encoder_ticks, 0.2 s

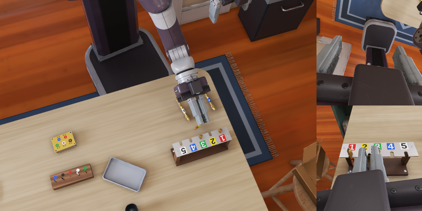R joints -29 66 10 81 42 -54 -23, 642 3 130, 95 -10 -30, -6 -99 12, 10. L joints 0 17 9 100 0 55 0, 425 189 293, 0 0 -100, 0 -100 0, 94. Torso joints 755. Camera 934 -298 1179, -35 18 -92, 45 90 0
1721,2803,2166,2970,2524,1436,1787,10,2048,2244,2152,3180,2049,2675,2047,94,755

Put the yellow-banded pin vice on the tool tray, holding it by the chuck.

1762,2736,2163,3031,2487,1534,1723,0,2047,2244,2152,3180,2049,2674,2048,94,755
